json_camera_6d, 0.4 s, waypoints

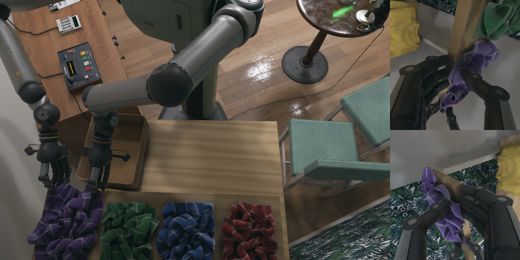R -462 182 887, 5 99 10, 14 -10 98, 14, tips 0 -16 145, 23 18 146, 0 16 147, -23 15 146. L -326 186 881, -21 96 18, 11 21 -97, 16, tips 0 18 145, 23 -16 146, 0 -16 147, -23 -16 147. Base. Camera 2008, -3 -38 -93
{"right": {"position": [-0.462, 0.182, 0.887], "rotation": [-0.988, 0.036, 0.149, 0.145, -0.102, 0.984], "gripper": 0.014, "thumb": [0.000, -0.016, 0.145], "index": [0.023, 0.018, 0.146], "middle": [0.000, 0.016, 0.147], "ring": [-0.023, 0.015, 0.146]}, "left": {"position": [-0.326, 0.186, 0.881], "rotation": [0.972, 0.185, 0.148, 0.109, 0.207, -0.972], "gripper": 0.016, "thumb": [0.000, 0.018, 0.145], "index": [0.023, -0.016, 0.146], "middle": [0.000, -0.016, 0.147], "ring": [-0.023, -0.016, 0.147]}, "base": [0.000, 0.000, 0.000]}

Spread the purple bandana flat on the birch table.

{"right": {"position": [-0.462, 0.181, 0.889], "rotation": [-0.988, 0.036, 0.149, 0.145, -0.102, 0.984], "gripper": 0.000, "thumb": [0.000, -0.007, 0.145], "index": [0.023, 0.012, 0.146], "middle": [0.000, 0.008, 0.147], "ring": [-0.023, 0.008, 0.147]}, "left": {"position": [-0.327, 0.184, 0.884], "rotation": [0.971, 0.185, 0.149, 0.109, 0.207, -0.972], "gripper": 0.002, "thumb": [0.000, 0.010, 0.145], "index": [0.023, -0.014, 0.147], "middle": [0.000, -0.008, 0.147], "ring": [-0.023, -0.007, 0.147]}, "base": [0.000, 0.000, 0.000]}
